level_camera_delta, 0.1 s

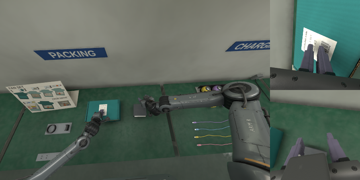R 65 703 267, -27 74 61, 92 0 40, 55. L -287 783 171, -5 71 70, 5 70 -71, 12. Base. Camera 898, 0 90 44, 100 0 0

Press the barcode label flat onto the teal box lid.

R500500499 L502503482499500500501 B500500500
